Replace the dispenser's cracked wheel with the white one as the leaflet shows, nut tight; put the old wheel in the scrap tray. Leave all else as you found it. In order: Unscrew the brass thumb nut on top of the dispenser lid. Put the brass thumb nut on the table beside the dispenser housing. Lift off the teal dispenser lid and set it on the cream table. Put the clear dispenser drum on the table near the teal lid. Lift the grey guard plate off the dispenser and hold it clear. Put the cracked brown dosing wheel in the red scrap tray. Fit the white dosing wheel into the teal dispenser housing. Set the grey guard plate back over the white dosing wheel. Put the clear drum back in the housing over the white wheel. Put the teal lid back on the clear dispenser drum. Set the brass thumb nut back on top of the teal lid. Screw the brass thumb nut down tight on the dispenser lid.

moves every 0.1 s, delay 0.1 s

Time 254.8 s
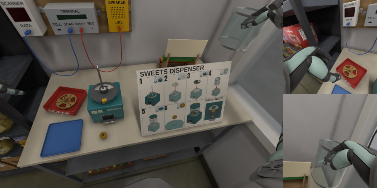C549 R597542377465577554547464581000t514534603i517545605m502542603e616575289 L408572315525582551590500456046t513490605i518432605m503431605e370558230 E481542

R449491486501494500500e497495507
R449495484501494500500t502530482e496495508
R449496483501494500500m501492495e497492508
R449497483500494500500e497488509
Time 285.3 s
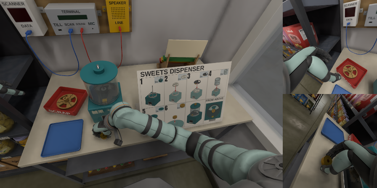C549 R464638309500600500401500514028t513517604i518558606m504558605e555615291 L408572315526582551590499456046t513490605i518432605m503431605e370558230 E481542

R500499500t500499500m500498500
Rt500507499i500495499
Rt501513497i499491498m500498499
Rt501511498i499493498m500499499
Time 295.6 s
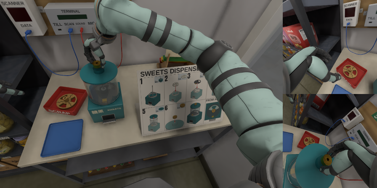C549 R464569347501600500412500548038t513514604i518565605m504564605e553549327 L408572315526582551590499456046t513490605i518432605m503431605e370558230 E481542

R500499499500453500500
R501499499500452500500
R501499499500452500500
R501499499500453500500
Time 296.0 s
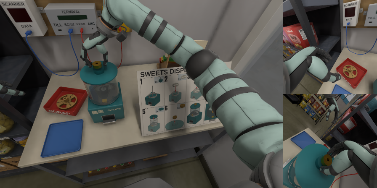C549 R463569347501600500403501477038t513514604i518565605m504564605e546553326 L408572315526582551590499456046t513490605i518432605m503431605e370559230 E481542

R500498498500453500500
R500498498501456500500
R501498498501473500500
R502498498501491500500
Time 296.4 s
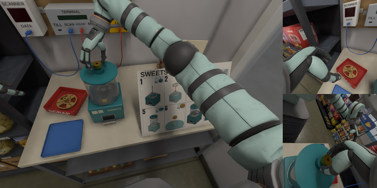C549 R463570347500600499441499420038t513514604i518565605m504564605e527545321 L408572315526582551590499456046t513490605i518432605m503431605e370558229 E481542

hold
R504499499
hold
hold
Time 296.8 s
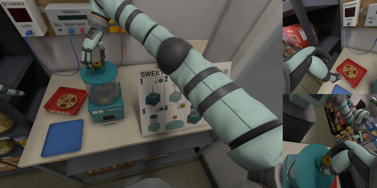C549 R463570347500600500447500415038t513514604i518565605m504564605e524544320 L408572315526582551590499456046t513490605i518432605m503431605e370558230 E481542

hold
hold
R502499499500501500500t499506500i500495500m500495500
R502499499500502500500t499511500i500489500m500489500
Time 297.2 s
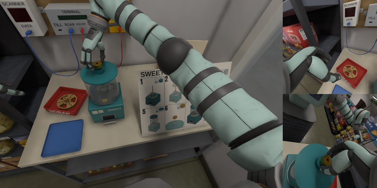C549 R463570347500600500447500415038t513514604i518565605m504564605e524544320 L408572315526582551590499456046t513490605i518432605m503431605e371558230 E481542

R502498498500503500500t500512500i500488500m500489500
R502498498500503500500t500501500i500499500m499500500
R502499499500503500500t501507498i499498499m500502499
R502499499500505500500t501511497i499496498m500500499
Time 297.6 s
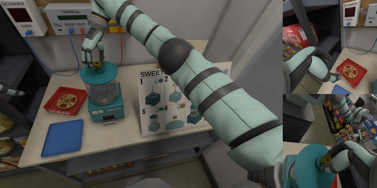C549 R463570347500600500444500417026t512519605i518558606m504557606e525544321 L408572315526582551590499456046t513490605i518432605m503431605e370558230 E481542

R502499499500513500500t501510497m500499499
R502498498500524500500t501512497i499491498m500496499
R502498498500535500500t501511498
R502498499500543501500t502511498
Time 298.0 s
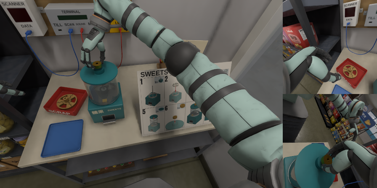C549 R463570347501600500428501431025t512521604i518559605m504559605e533548323 L408572315526582551590499456046t513490605i518432605m503431605e370558229 E481542

R502498499500546501500t502513497i500491498m500496499e536514506
R502498499500547501500t502514496i500490497
R502498499500547501500t502515496i500489497m500495499
R502498499500547500500
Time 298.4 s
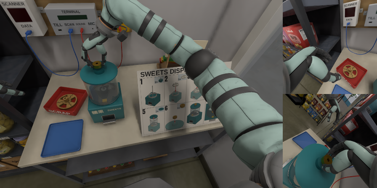C549 R463570347501600500400501492025t512521604i518559605m503558605e549553326 L408572315526582551590499456046t513490605i518432605m503431605e370558229 E481542

R501498499500547500500e508485501
R502498499500547500500t503515496
R502498499500547500500
R502498499500547500500
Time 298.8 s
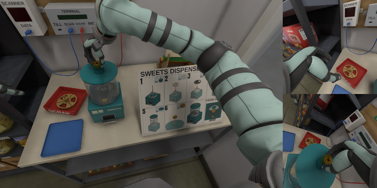C549 R464569346501600500425501566024t512522604i519559605m503558605e552543327 L408572315526582551590499456046t513490605i518432605m503431605e370558229 E481542

R502498499500547500500
R502499499500547500500
R502499499500547500500
R502499499500547499500
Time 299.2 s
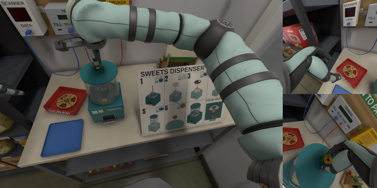C549 R464570347500600500477500597024t513522604i519559605m503558605e544533325 L408572315526582551590499456046t513490605i518432605m503431605e371558230 E481542

R502498499500547499500
R502498499501544500500
R502498499501528500500
hold
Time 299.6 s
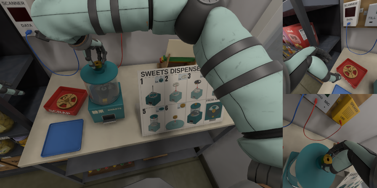C549 R464570347500600500545500589024t514521604i519559605m503558605e528520317 L408572315526582551590499456046t513490605i518432605m503431605e371558230 E481542

hold
hold
R502498499500500500500
hold
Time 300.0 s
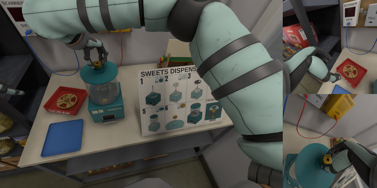C549 R464569347501600500553500585024t514521604i519559605m503557605e525518315 L409572315526582551590499456046t513490605i518432605m503431605e371558230 E481542

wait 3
Rt500515496
hold
hold
Rt500514496
R502498499500499500500t500507498i499495499m500498499
R502498499500497500500t500499500i500501500m500501500
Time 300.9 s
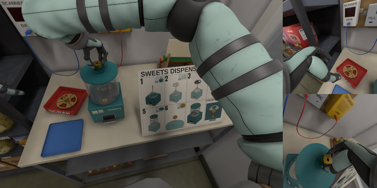C549 R464569347501600500552500585024t514521604i519559605m503557605e525518315 L408572315526582551590499456046t513490605i518432605m503431605e371558230 E481542

R502498499501497501500
R502498499501496501500t500499500i500502500m500502500
R502498499500487500500t500498500i500502500m500502500
R502499499499476500500t500497500i500503500m500504500
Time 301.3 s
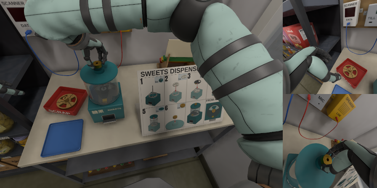C549 R464569347500600501546499589028t514519604i519561605m503559605e527519316 L408572315526582551590499456046t513490605i518432605m503431605e371558230 E481542

R502500500499463500500t499495500i500504500m500505500
R502499500500453500500i499502500
R502498500500449501500i499501500
R502498499500448501500
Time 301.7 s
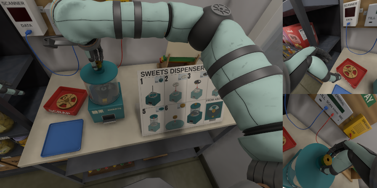C549 R463569347501600500488500599037t513515604i518564605m503564605e539527323 L408572315526582551590499456046t513490605i518432605m503431605e370558230 E481542

R502499499500448500500
R501499500500447500500e522538505
R501499500499447501500
R501499500499448501500
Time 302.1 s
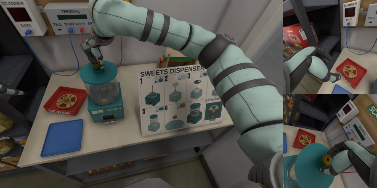C549 R464569347501600500420501560038t513514604i518564605m503564605e553543327 L408572315526582551590499456046t513490605i518432605m503431605e370558230 E481542

R500499499500448500500
R500499499500447500500
R501499499500447500500
R501499499500447500500
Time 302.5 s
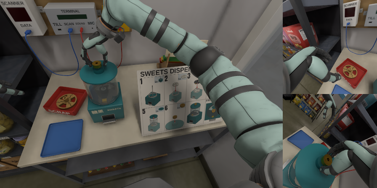C549 R464569347501600500401501485038t513514604i518564605m503564605e550551327 L408572315526582551590499456046t513490605i518432605m503431605e370558229 E481542

R500498498500447500500
R500498498501451501500
R501498498501470501500
R501498498501489500500
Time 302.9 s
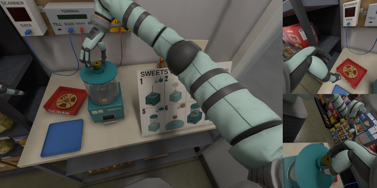C549 R463569347499600499436499423038t513514604i518564605m503564605e532547323 L408572315526582551590499456046t513490605i518432605m503431605e371558229 E481542

hold
hold
hold
hold
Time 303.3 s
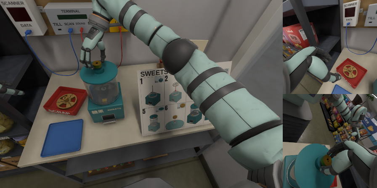C549 R463569347499600500440500420038t513514604i518564605m503564605e528545322 L408572315526582551590499456046t513490605i518432605m503431605e370558230 E481542

hold
hold
hold
hold
R502499499500502499500t500506500i500495500m500495500
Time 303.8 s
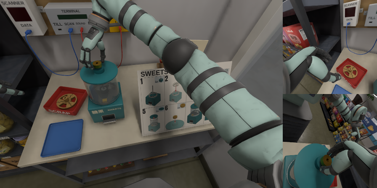C549 R463569347500600500440500420038t513514604i518564605m503564605e528545322 L408572315526582551590499456046t513490605i518432605m503431605e370558229 E481542

R501499499500503499500t500512500i500489500m500489500
R501498499500503500500t500512500i500488500m500488500
R502498499500503501500t500504500i500498500m500499500
R503499499500503500500t500509498i499496498m500502499
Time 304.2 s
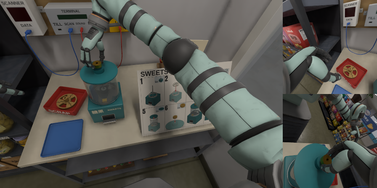C549 R463569347501600500437500422025t513519605i518559606m503557606e528545322 L408572315526582551590499456046t513490605i518432605m503431605e370558229 E481542

R503499499500505500500t501514496i499493497m501501498
R502499499500513500500t501510497i500494498
R501498499500524500500t501512497i500490498m500495499
R502498498500535500500t502512497
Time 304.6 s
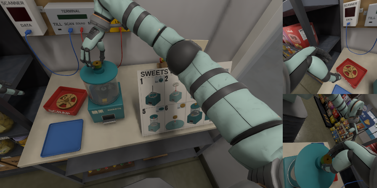C549 R463569347501600500429501430025t512521604i518559605m504558604e533547323 L408572315526582551590499456046t513490605i518432605m503431605e370558229 E481542

R502498498500544501500t503512497
R502498499501547501500t504513497i499490498e533508505
R502498499500548501500t505515496i499489497
R501499499500548501500t505517496i499488497m501496499
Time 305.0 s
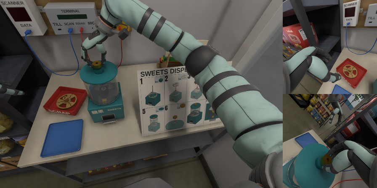C549 R463569347501600501401501484023t511521604i518558605m503556605e548551326 L408572315526582551590499456046t513490605i518432605m503431605e370558229 E481542

R501498498500548500500
R501498498500548500500e501481500
R501499498500548500500
R500499498500548500500
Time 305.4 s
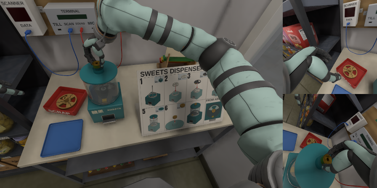C549 R463569347501600500416500554023t512522604i518558605m504556605e554545327 L408572315526582551590499456046t513490605i518432605m503431605e370558229 E481542

R500499498500548500500
R500499498500548500500
R500499499500549499500
R500499499500549499500
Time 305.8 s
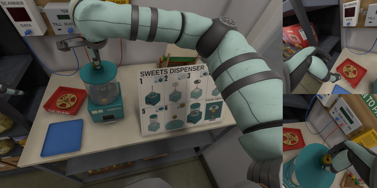C549 R463569347499600500473500596023t512522605i518558605m504556605e545532325 L408572315526582551590500456046t513490605i518432605m503431605e370558230 E481542

R500498499501545499500
R500498500501528499500
R501498500t506516495
hold
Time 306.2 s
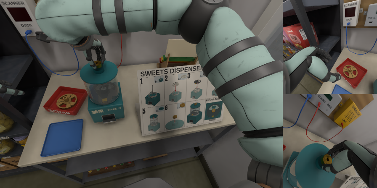C549 R463569347500600501533499594023t511522605i518558605m504556605e531521318 L408572315526582551590499456046t513490605i518432605m503431605e371558230 E481542

hold
R500498500500499499500t504513497i499491498m500498500
R500498500499498499500t501505499i500497499m500499500
R500498499499497500500t499500500i500501500m500501500
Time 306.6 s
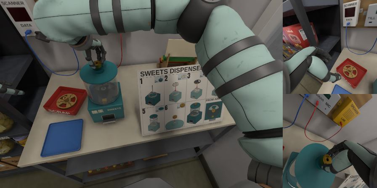C549 R463569347500600501534499594023t513521605i518558605m504556605e530520318 L408572315526582551590499456046t513490605i518432605m503431605e370558230 E481542

R501499500500495500500t499499500i500501500m500502500
R501499500500487500500t500498500i500502500m500502500
R501498499500477499500t500498500i500502500m500503500
R501498499499465500500t500495500i500506500m500506500
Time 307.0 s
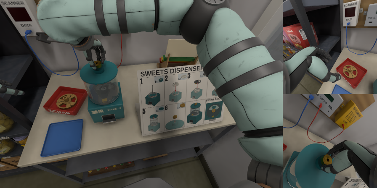C549 R463569347500600501523499597027t512519605i518560606m503558605e533522319 L408572315526582551590499456046t513490605i518432605m503431605e370558230 E481542

R502499499499455500500t501494500m500507500
R503499500500451500500t501496500i500503500m500505500
R502498500500451500500m500502500
R501498500500451500500
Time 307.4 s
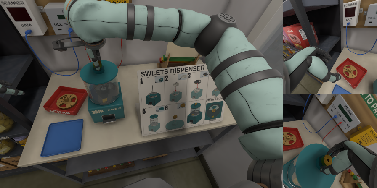C549 R463569347501600500462500592038t512514605i518565606m503565605e547534325 L408572315526582551590499456046t513490605i518432605m503431605e370558230 E481542

R501499500500451501500e515534503
R501499499499451501500
R501499499499451500500
R501499500500451500500
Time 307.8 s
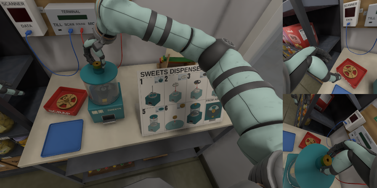C549 R463570347501600500409500542039t513514605i518565606m503565605e554547327 L408572315526582551590499456046t513490605i518432605m503431605e370558230 E481542

R501499500500451500500
R501499499500451500500
R500498499500451501500
R500498498500451500500
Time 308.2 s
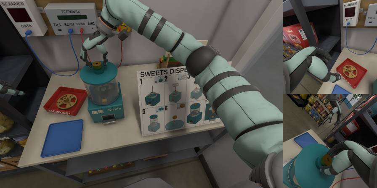C549 R463570347501600500405501469039t513514605i518565606m503565605e545551326 L408572315526582551590499456046t513490605i518432605m503431605e370558229 E481542

R501499498501454500500
R501499498501472500500
R501498498501490500500
hold
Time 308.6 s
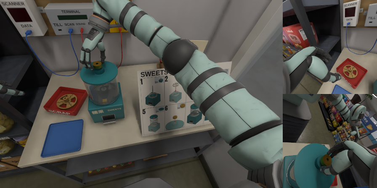C549 R463570347500600499440499420039t513514605i518565606m503565605e528545322 L408572315526582551590499456046t513490605i518432605m503431605e371558230 E481542

hold
hold
hold
R501499498500502500500t500506500i500494500m500494500
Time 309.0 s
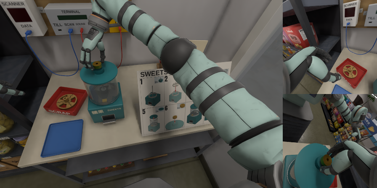C549 R463570347500600500441500419039t513514605i518565606m503565605e527544321 L408572315526582551590499456046t513490605i518432605m503431605e370558230 E481542

R502499498500503500500t500512500i500488500m500489500
R503498499500503500500t500513500i500487500m500488500
R502498499500503500500t500504499i500497499m500499499
R502499499500503500500t501509497i499495498m500501499
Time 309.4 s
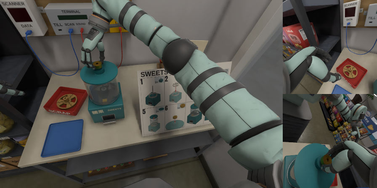C549 R463570347500600500439500421025t512519605i518558606m503557606e528545322 L408572315526582551590499456046t513490605i518432605m503431605e370558229 E481542

R502499499500505500500t502511496i499494497
R502498498500513500500t502508498i499495498
R502498498500524500500t502508499i500494499m500498500
R502498499500536500500
